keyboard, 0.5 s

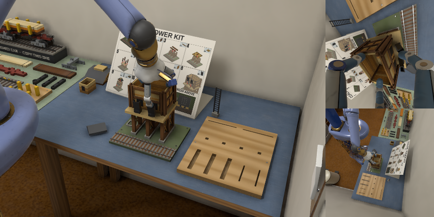R -21 542 918, 11 89 45, -94 24 -24, 87, tips 0 -46 148, 49 28 147, -45 26 147. Base. Camera 733, 1 56 83, 100 -1 0

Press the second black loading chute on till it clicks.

> r24 thumb 0 -9 0 index -6 -4 0
